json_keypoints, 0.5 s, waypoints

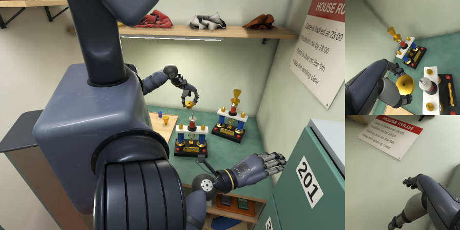R 470 -83 1137, 84 -2 -54, 54 -2 84, 96, tips 15 -12 123, 21 106 124, 4 106 125, -13 107 122, -28 104 102. L 414 441 1108, 0 -2 -100, -98 -19 0, 47, tips 15 -15 125, 24 -76 126, 6 -77 125, -10 -43 56, -22 -42 51. Base. Camera 78 -360 1602, 24 80 -55, 96 -29 -1
{"right": {"points": [368.3, -80.4, 1201.5, 438.4, -82.4, 1088.1, 500.6, -84.2, 1186.0], "thumb": [15.0, -12.1, 123.0], "index": [21.1, 105.7, 124.2], "middle": [3.9, 106.4, 125.3], "ring": [-12.5, 106.7, 121.6], "little": [-28.2, 104.4, 102.2]}, "left": {"points": [413.5, 442.8, 1228.4, 381.3, 434.2, 1108.4, 446.8, 447.0, 1108.4], "thumb": [15.4, -14.9, 124.7], "index": [23.7, -76.0, 125.6], "middle": [6.2, -77.5, 125.4], "ring": [-10.0, -43.2, 55.8], "little": [-21.7, -41.7, 51.2]}, "base": [0.0, 0.0, 0.000]}

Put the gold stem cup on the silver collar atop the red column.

{"right": {"points": [367.8, -79.9, 1201.7, 437.7, -81.7, 1088.2, 500.1, -83.6, 1186.0], "thumb": [14.9, -12.0, 123.1], "index": [21.1, 105.6, 124.2], "ring": [-12.6, 106.7, 121.6]}, "left": {"points": [417.1, 432.3, 1229.0, 392.7, 424.8, 1108.9, 443.8, 434.7, 1109.2], "thumb": [16.1, -33.1, 122.3], "index": [22.7, -67.0, 124.3], "middle": [6.5, -67.7, 123.3], "ring": [-10.1, -43.5, 55.5], "little": [-21.1, -40.8, 52.0]}, "base": [0.0, 0.4, 0.000]}
